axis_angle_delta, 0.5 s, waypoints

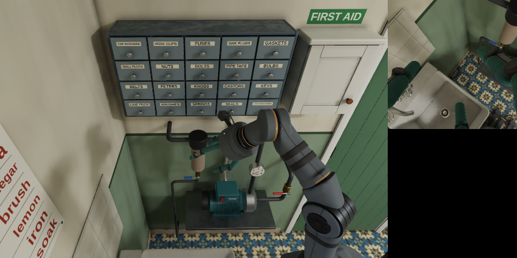R 388 398 1560, 47 42 -78, 86 -44 28, 95. Base. Camera -156 537 2146, 76 -13 -64, -17 -99 0

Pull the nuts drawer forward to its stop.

position: 2.7 4.1 4.1; rotation: -0.38 -0.90 -0.21 22.0; gripper: 8.6
